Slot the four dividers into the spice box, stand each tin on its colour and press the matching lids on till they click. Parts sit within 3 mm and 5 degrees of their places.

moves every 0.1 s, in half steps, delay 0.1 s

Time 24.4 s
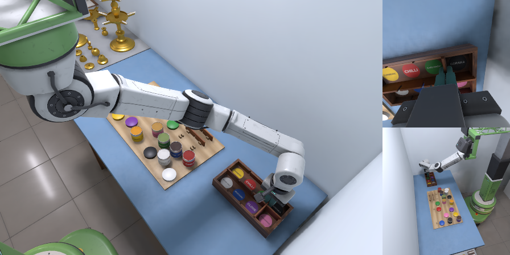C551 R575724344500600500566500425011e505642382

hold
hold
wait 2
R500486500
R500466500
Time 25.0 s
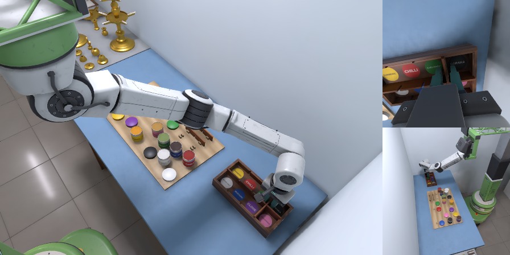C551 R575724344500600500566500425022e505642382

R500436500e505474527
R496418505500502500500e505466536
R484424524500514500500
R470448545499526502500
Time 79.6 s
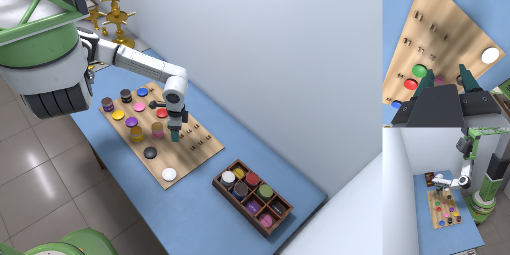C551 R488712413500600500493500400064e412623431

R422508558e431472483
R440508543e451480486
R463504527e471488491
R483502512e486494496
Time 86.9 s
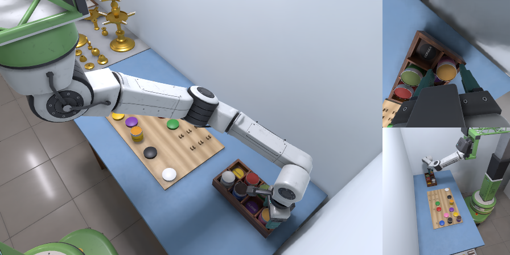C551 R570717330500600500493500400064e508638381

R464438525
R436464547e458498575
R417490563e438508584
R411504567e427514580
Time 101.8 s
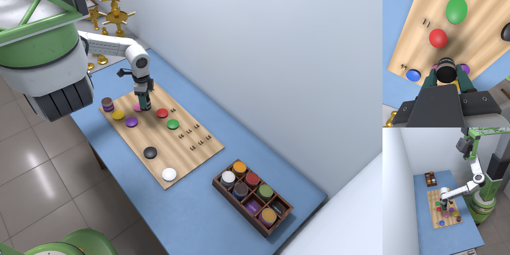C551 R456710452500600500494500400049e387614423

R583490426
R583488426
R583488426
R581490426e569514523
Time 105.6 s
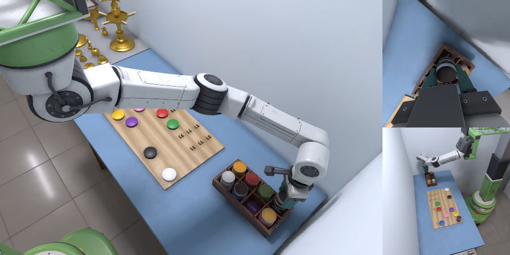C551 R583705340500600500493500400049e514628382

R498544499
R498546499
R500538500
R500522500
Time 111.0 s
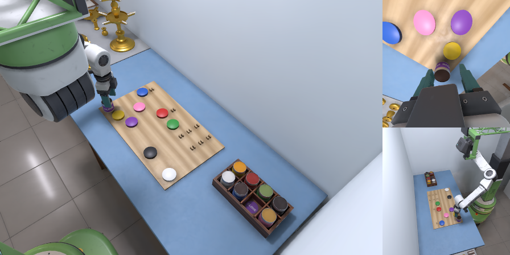C551 R413713459500600500493500400064e369605410

R483502512
hold
hold
hold
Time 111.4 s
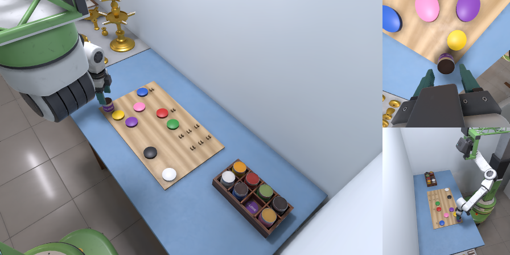C551 R408714463500600500493500400064e368606409

R500514500
R499530502
R502538501
R503536499500500500476
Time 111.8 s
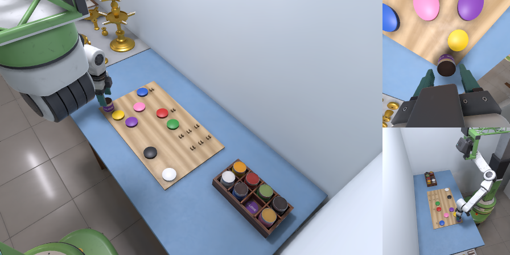C551 R408718463500600500493500400064e369608409

R500526500
R500514500
R500504500
hold
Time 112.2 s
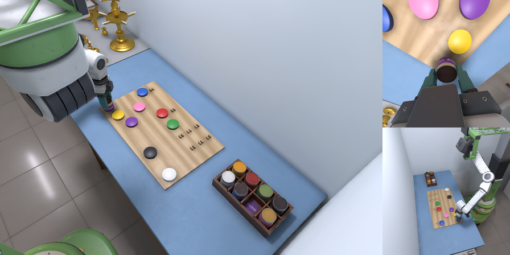C551 R408723463500600500493500400049e370613410

hold
R500486500
R504470497e493474501
R518452484e488456501
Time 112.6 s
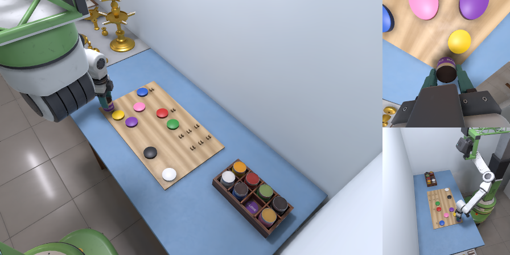C551 R408721463500600500493500400048e370612410

R537446469e493454506
R561460451e498458508
R578478437
R588488431
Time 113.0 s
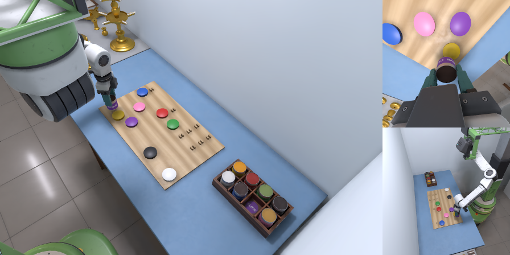C551 R417712455500600500493500400048e369603411

R588488431
R588488431e532494531
R588488431
R586488430
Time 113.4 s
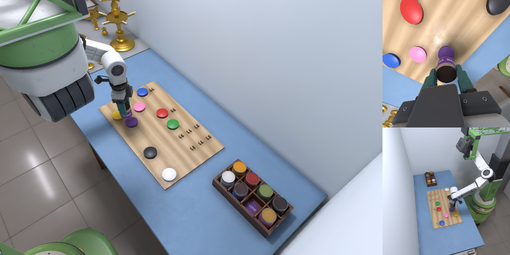C551 R434710442500600500493500400048e374601416

R586490430
R589490429
R588488431
R586488430e567526536
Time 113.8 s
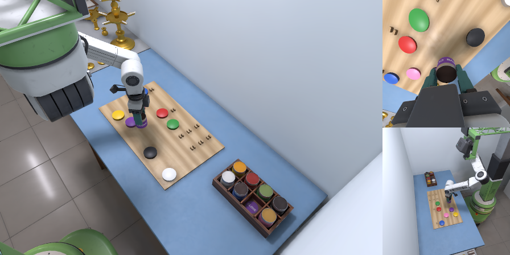C551 R455708425500600500493500400048e383605422

R586488430e574528535
R588490431e580536531
R588488431e587540527
R586490430e593540524
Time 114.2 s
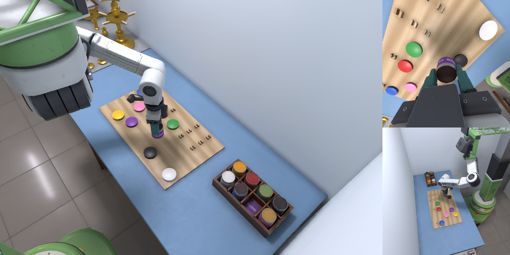C551 R473705411500600500493500400048e398611430

R586488430e600540518
R588488431e605540512
R586488430e608538505
R586490430e611534499
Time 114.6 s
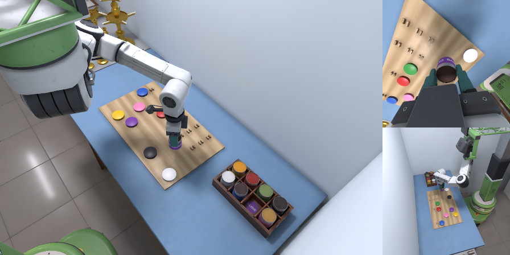C551 R490703398500600500493500400048e419620434

R586490430
R588488431
R588488431
R586488430
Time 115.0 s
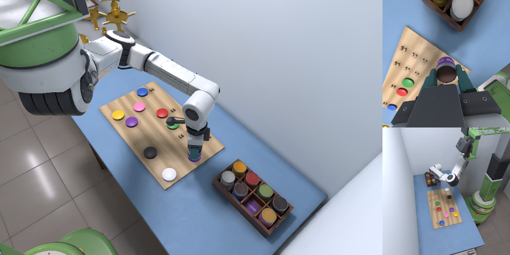C551 R510701381499600500493500400048e443627432

R586488430e609514465
R588488431e607508460
R588490431501500498500e604506454
R586490430e600504448
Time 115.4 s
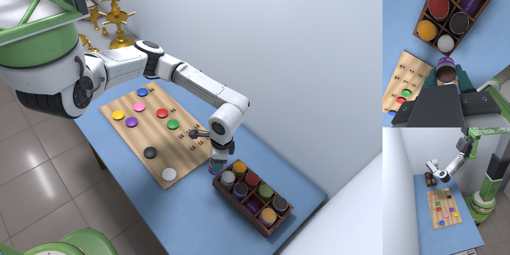C551 R529699366499600500493500400048e467631425

R586490430e595500443
R586492430e589498438
R585498432e584496434
R581510436e574500431
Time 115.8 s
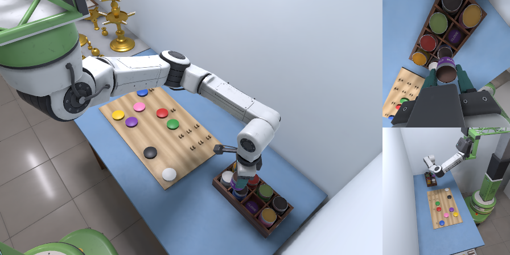C551 R547697351499600500493500400048e488631413

R569522446e559504435
R545528466
R523528484
R508518497
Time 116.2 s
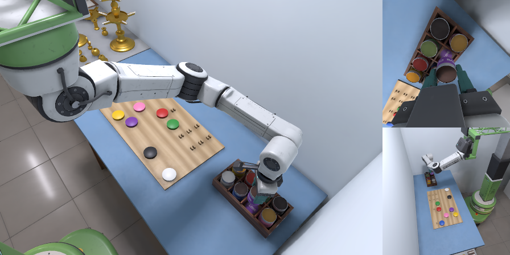C551 R560702342499600500493500400048e501631399

hold
hold
hold
hold
R500514500
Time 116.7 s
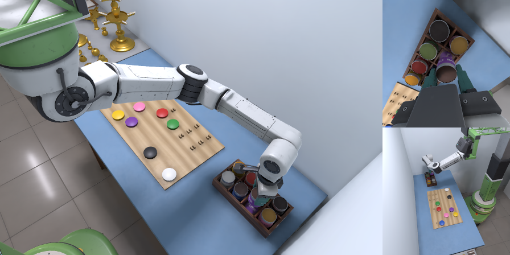C551 R560704341500600500493500400048e501633398

R500530500
R498542499
R499544502
R500546500
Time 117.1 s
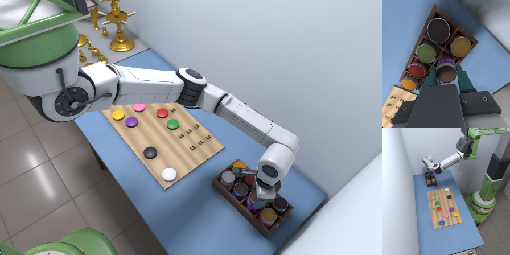C551 R560710341500600500493500400048e500635397

R500544500
R500530500
R498514499500500500516e501500498
R500504500
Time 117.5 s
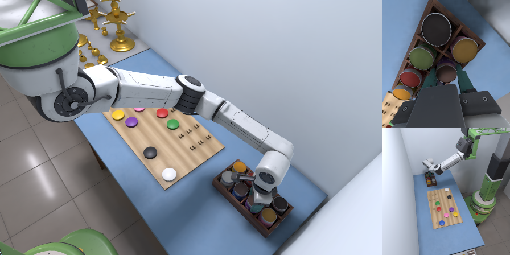C551 R560718341500600500493500400048e499639394

hold
hold
hold
hold
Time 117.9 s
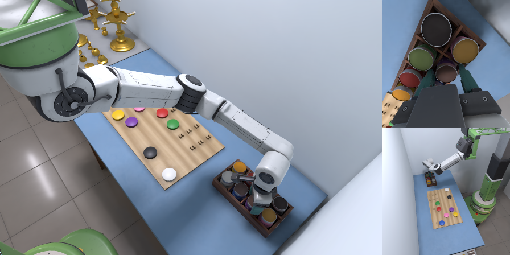C551 R560719342500600500493500400064e500639394

hold
hold
R500486500
R500468500500500500504
R497440501
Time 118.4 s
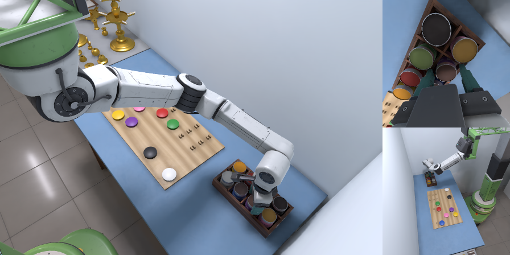C551 R560717342500600500493500400064e500638394

R489424504
R458444520e476480546
R422482534e447498561
R403510543e426514563
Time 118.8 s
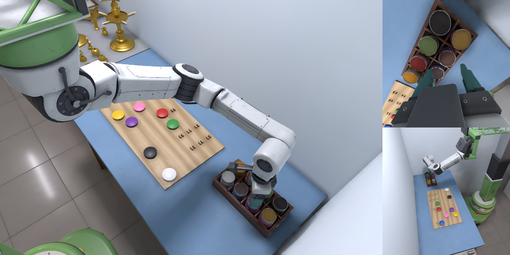C551 R554705344500600500493500400068e498634401

R401524542e417518558
R400528544e415516553
R398530543e413514549
R398528543e410510546
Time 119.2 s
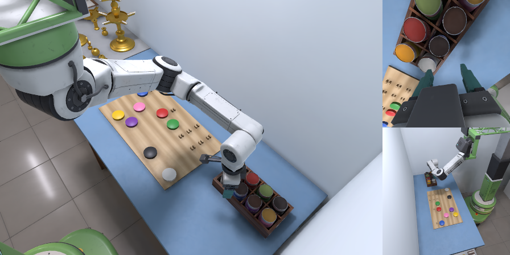C551 R533710354501600500493500400068e481637414

R400528544e409504543
R400528544e408496541
R400528544
R401526542
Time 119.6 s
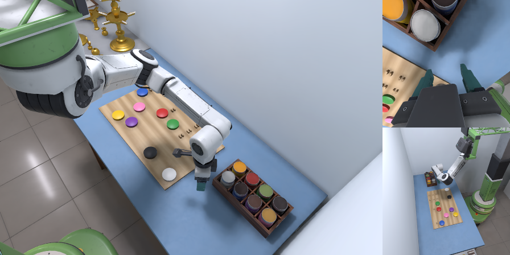C551 R512716363500600500493500400068e461638423

R403526543
R405526542
R414524537
R437516526
